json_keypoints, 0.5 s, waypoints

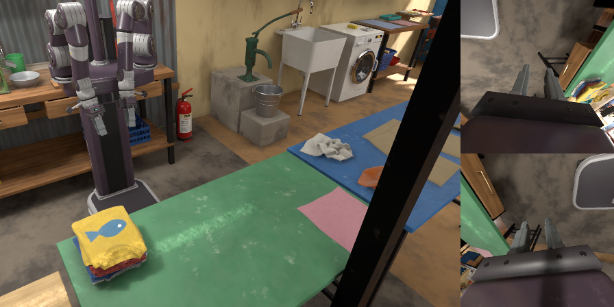R 315 -144 957, 33 12 -93, -94 -1 -34, 32. L 307 -9 959, 35 -13 -93, 94 0 35, 32. Base. Camera 1655 -478 1709, -66 52 -55, 59 80 6
{"right": {"points": [274.5, -158.6, 1069.3, 338.9, -143.5, 965.9, 290.2, -143.9, 948.4]}, "left": {"points": [266.0, 6.8, 1070.1, 331.7, -8.5, 967.6, 283.1, -8.7, 949.6]}, "base": [0.0, 0.0, 0.000]}

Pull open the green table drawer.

{"right": {"points": [274.7, -158.2, 1009.6, 339.0, -143.1, 906.1, 290.2, -143.4, 888.7]}, "left": {"points": [266.0, 6.8, 1010.0, 331.7, -8.4, 907.4, 283.1, -8.7, 889.4]}, "base": [0.3, -0.2, 0.000]}
